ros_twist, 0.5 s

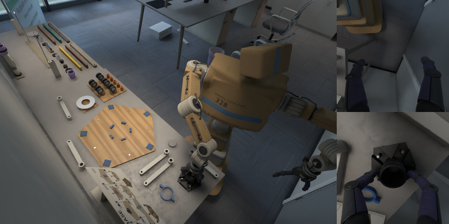R 451 -55 49, 0 0 -100, -10 99 0, 69, tips 0 -44 146, 0 42 147. L 300 404 183, 0 0 -100, 0 100 0, 126, tips 0 75 146, 0 -74 147. Base. Camera 895 -87 1067, -61 -22 -76, -43 90 9

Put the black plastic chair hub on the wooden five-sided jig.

right_twist: {linear: {x: 0.000, y: 0.000, z: 0.000}, angular: {x: 0.00, y: 0.00, z: 0.00}}
right_gripper: {position: 0.000}
right_thumb: {thumb_x: 0.000, thumb_y: 0.078, thumb_z: -0.021}
right_index: {index_x: 0.000, index_y: -0.104, index_z: -0.037}
left_twist: {linear: {x: 0.000, y: 0.000, z: 0.000}, angular: {x: 0.00, y: 0.00, z: 0.00}}
left_gripper: {position: 0.126}
left_thumb: {thumb_x: 0.000, thumb_y: 0.000, thumb_z: 0.000}
left_index: {index_x: 0.000, index_y: 0.000, index_z: 0.000}
cmd_vel: {linear: {x: 0.000, y: 0.000}, angular: {z: 0.000}}
